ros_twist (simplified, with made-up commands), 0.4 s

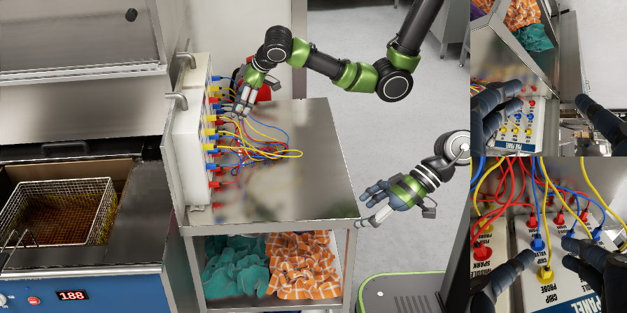R 634 -188 184, 50 29 -82, -20 95 22, 30, tips 0 -25 145, 12 23 146, -12 22 147. L 344 205 140, 62 -29 -73, 42 91 0, 60, tips 0 39 145, 12 -38 147, -12 -38 147. Base. Camera 557 952 878, 7 -80 -60, -100 -2 -9

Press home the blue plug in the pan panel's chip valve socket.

right_twist: {linear: {x: 0.058, y: 0.036, z: -0.098}, angular: {x: 0.00, y: 0.00, z: 0.00}}
right_gripper: {position: 0.031}
right_thumb: {thumb_x: 0.000, thumb_y: 0.000, thumb_z: 0.000}
right_index: {index_x: 0.000, index_y: 0.000, index_z: 0.000}
right_middle: {middle_x: 0.000, middle_y: 0.000, middle_z: 0.000}
left_twist: {linear: {x: 0.000, y: 0.001, z: 0.000}, angular: {x: 0.00, y: 0.00, z: 0.00}}
left_gripper: {position: 0.060}
left_thumb: {thumb_x: 0.000, thumb_y: 0.000, thumb_z: 0.000}
left_index: {index_x: 0.000, index_y: 0.000, index_z: 0.000}
left_middle: {middle_x: 0.000, middle_y: 0.000, middle_z: 0.000}
cmd_vel: {linear: {x: 0.000, y: 0.000}, angular: {z: 0.000}}
